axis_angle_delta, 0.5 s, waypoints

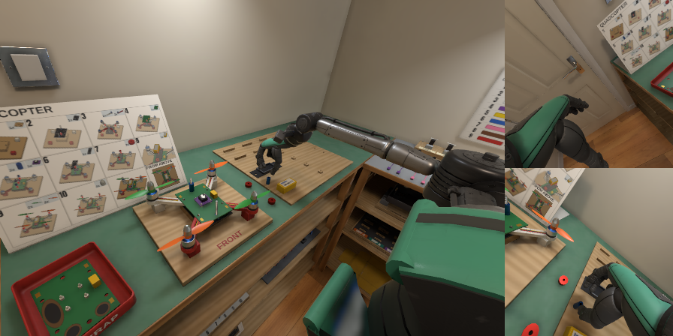R 485 -557 937, 0 0 -100, 100 -3 0, 33, tips 15 23 124, 24 71 126, 6 70 125, -10 40 66, -21 39 60. L 432 286 1086, 1 0 -100, -100 1 -1, 96, tips 15 12 123, 21 -106 124, 4 -106 125, -13 -107 122, -28 -104 102. Base. Head -46 26. Camera 128 -66 1303, 56 -64 -52, -71 -70 10

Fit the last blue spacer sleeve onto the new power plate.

right position: -0.4 -1.4 -0.8; gripper: 3.3; thumb: 0.0 0.0 0.0; ring: 0.0 0.0 -0.1; little: 0.0 0.0 0.0
left position: 0.0 0.0 0.0
base: 0.0 0.0 0.0
head: 0.1 0.0
